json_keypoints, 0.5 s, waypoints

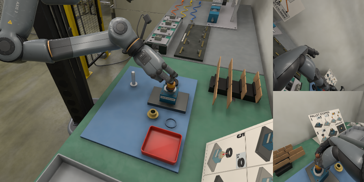R 508 -387 1016, 65 25 -72, 36 -93 0, 8, tips 17 34 123, 25 59 124, 6 59 124, -13 42 57. L 424 214 1154, 4 -99 17, -100 -4 0, 96, tips 17 13 122, 29 -106 124, 6 -107 125, -18 -107 121. Base. Camera 445 -858 1379, -9 72 -69, 99 10 -3
{"right": {"points": [430.2, -417.0, 1101.5, 503.3, -373.5, 1015.6, 513.6, -400.0, 1015.7], "thumb": [16.8, 33.8, 122.9], "index": [24.6, 58.8, 124.3], "middle": [5.6, 58.6, 123.6], "ring": [-13.5, 42.0, 57.0]}, "left": {"points": [419.2, 332.5, 1134.4, 365.8, 212.0, 1154.2, 481.7, 216.5, 1154.3], "thumb": [16.8, 12.6, 122.0], "index": [29.1, -105.9, 123.5], "middle": [5.6, -106.9, 124.6], "ring": [-18.0, -107.0, 121.0]}, "base": [0.0, 0.0, 0.000]}

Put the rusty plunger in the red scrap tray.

{"right": {"points": [395.2, -573.2, 1096.5, 478.7, -557.3, 1011.2, 480.2, -577.3, 1011.3], "thumb": [18.8, 47.8, 118.3], "index": [23.6, 50.3, 121.4], "middle": [5.6, 52.2, 120.8], "ring": [-13.2, 41.2, 57.7]}, "left": {"points": [419.0, 332.4, 1134.6, 365.6, 211.8, 1154.3, 481.5, 216.3, 1154.4]}}
